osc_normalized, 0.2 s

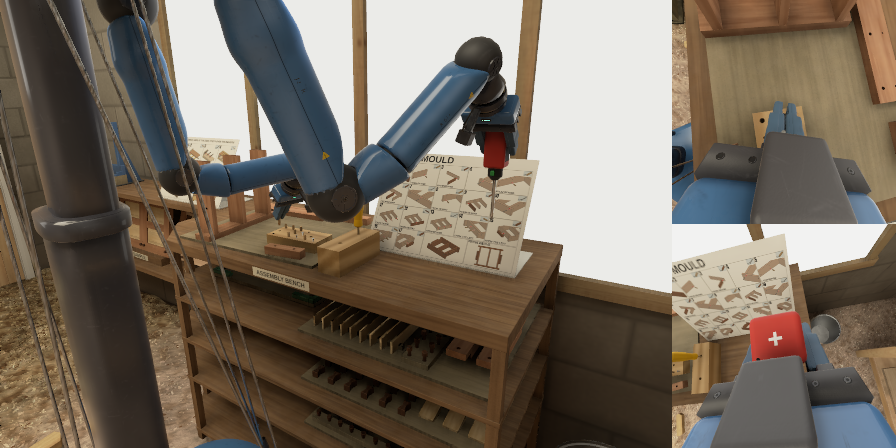R 578 -341 331, 69 15 -71, 21 -98 0, 46. L 455 291 93, 4 64 -77, 100 -6 0, 6. Base. Camera -261 -782 455, 63 72 -30, 74 -67 -3

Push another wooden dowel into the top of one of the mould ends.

[0.000, 0.000, 0.000, 0.000, 0.000, 0.000, 0.22, 0.047, 0.133, 0.171, 0.000, 0.000, 0.000, 1.00, 0.000, 0.000, 0.000]
